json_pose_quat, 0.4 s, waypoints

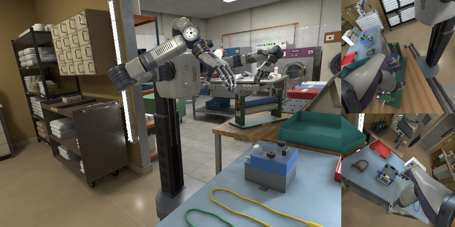R 518 -340 325, 0 0 -100, 100 0 0, 96, tips 15 -12 123, 21 106 124, 4 106 125, -13 107 122, -28 104 102. L 406 377 254, -36 -2 -93, -4 100 0, 35, tips 15 -22 125, 24 -71 125, 6 -72 125, -10 -40 66, -21 -39 59. Base. Camera 914 -1043 444, -66 70 -26, 74 67 -8
{"right": {"position": [0.518, -0.340, 0.325], "rotation": [0.000, 0.707, 0.707, 0.000], "gripper": 0.096, "thumb": [0.015, -0.012, 0.123], "index": [0.021, 0.106, 0.124], "middle": [0.004, 0.106, 0.125], "ring": [-0.013, 0.107, 0.122], "little": [-0.028, 0.104, 0.102]}, "left": {"position": [0.406, 0.377, 0.254], "rotation": [0.183, 0.019, -0.983, 0.004], "gripper": 0.035, "thumb": [0.015, -0.022, 0.125], "index": [0.024, -0.071, 0.125], "middle": [0.006, -0.072, 0.125], "ring": [-0.010, -0.040, 0.066], "little": [-0.021, -0.039, 0.059]}, "base": [0.000, 0.000, 0.000]}

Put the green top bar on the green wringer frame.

{"left": {"position": [0.412, 0.482, 0.221], "rotation": [0.126, 0.236, -0.963, 0.028], "thumb": [0.015, -0.022, 0.124], "ring": [-0.010, -0.041, 0.066]}}
